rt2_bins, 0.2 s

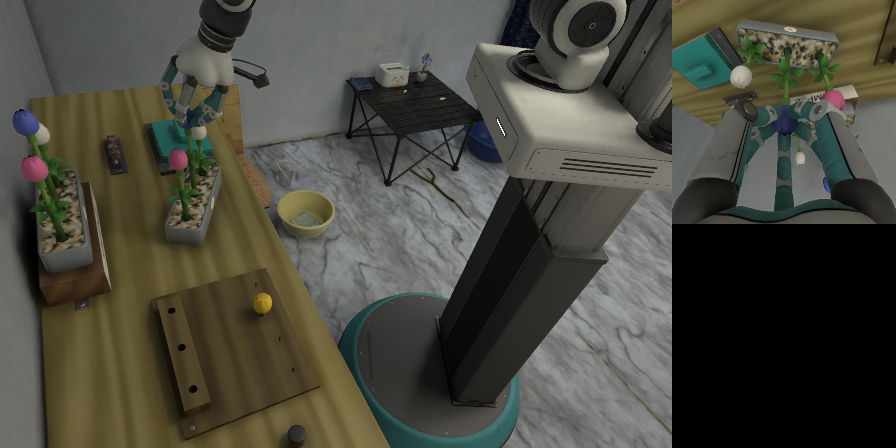R 694 0 248, 38 0 -93, 68 67 28, 24, tips 0 -19 147, 20 -7 147, 13 17 147, -11 17 146, -17 -5 147. Camera 480 760 718, -9 -72 -69, -99 1 12

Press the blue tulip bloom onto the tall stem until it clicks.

0 128 128 125 128 128 128 240 128 128 128 128 129 127 128 128 128 128 128 128 128 128 128
